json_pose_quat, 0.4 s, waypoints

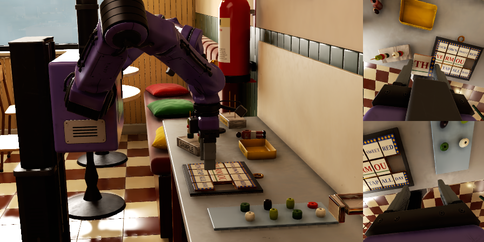R 364 -216 879, 0 1 -100, 3 -100 -1, 72. L 398 138 964, 24 7 -97, 7 -100 -5, 54. Base. Camera 230 -1532 1296, 5 97 -23, 100 -6 -2
{"right": {"position": [0.364, -0.216, 0.879], "rotation": [0.004, -1.000, -0.014, -0.002], "gripper": 0.072}, "left": {"position": [0.398, 0.138, 0.964], "rotation": [0.030, -0.991, -0.034, -0.123], "gripper": 0.054}, "base": [0.000, 0.000, 0.000]}

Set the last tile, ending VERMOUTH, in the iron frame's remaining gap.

{"right": {"position": [0.344, -0.280, 0.882], "rotation": [0.010, -1.000, -0.021, 0.000]}, "left": {"position": [0.417, -0.042, 0.950], "rotation": [0.034, -0.991, -0.018, -0.131], "gripper": 0.049}}
